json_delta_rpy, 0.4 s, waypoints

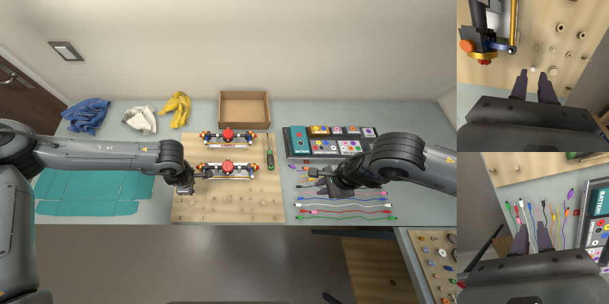R 343 -328 171, 0 0 -100, 100 -1 0, 21. L 370 153 72, 0 0 -100, -100 1 0, 25. Base. Head 0 66. Camera 219 0 765, 41 0 -91, 0 -100 0

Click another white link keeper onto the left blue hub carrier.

{"right": {"position": {"x": 0.1, "y": 0.1, "z": -0.1}, "rotation": {"roll": -0.1, "pitch": 0.0, "yaw": -0.1}}, "left": {"position": {"x": -0.2, "y": 0.6, "z": -41.6}, "rotation": {"roll": 0.1, "pitch": 0.1, "yaw": 0.0}}}
